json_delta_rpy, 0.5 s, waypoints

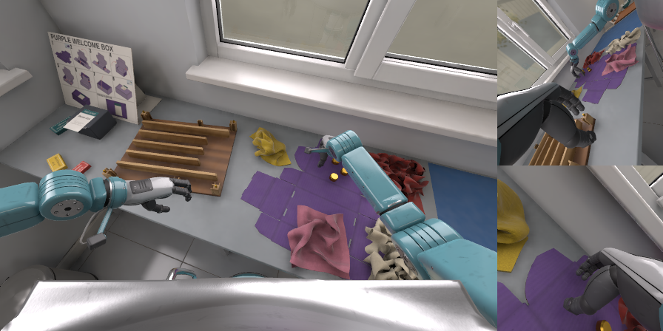R 561 -275 814, 0 0 -100, 95 -31 0, 50, tips 15 14 124, 21 79 125, 4 80 125. L 326 191 936, 10 -18 -98, -49 85 -21, 45, tips 15 -17 124, 21 -77 125, 5 -77 125. Base. Head 0 56. Camera 115 0 1426, 56 0 -83, 0 -100 0

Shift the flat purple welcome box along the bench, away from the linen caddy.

{"right": {"position": {"x": 2.1, "y": 1.0, "z": -19.0}, "rotation": {"roll": 0.0, "pitch": -0.2, "yaw": 0.1}, "thumb": {"thumb_x": 0.1, "thumb_y": 0.1, "thumb_z": 0.0}, "index": {"index_x": -0.3, "index_y": 0.7, "index_z": -0.7}, "middle": {"middle_x": 0.1, "middle_y": 0.4, "middle_z": -0.1}}, "left": {"rotation": {"roll": 0.0, "pitch": 0.1, "yaw": 0.6}, "thumb": {"thumb_x": -0.1, "thumb_y": -0.1, "thumb_z": 0.0}, "index": {"index_x": 0.0, "index_y": -0.8, "index_z": 0.8}}}
